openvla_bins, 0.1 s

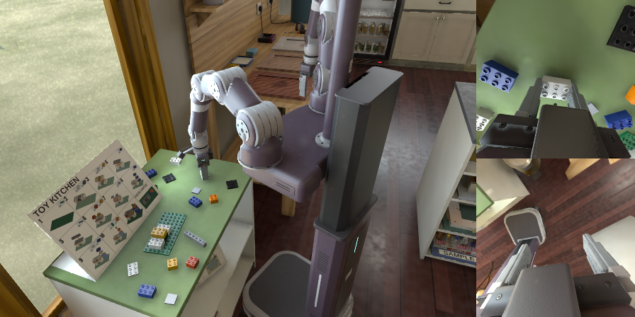R 312 -303 1446, 5 80 60, 67 -47 57, 94. L -149 66 1464, 5 80 59, 24 57 -79, 46. Base. Camera 945, -5 -80 -60

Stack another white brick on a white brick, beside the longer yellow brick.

128 128 128 128 128 128 255 124 131 118 128 123 125 98 128 128 128
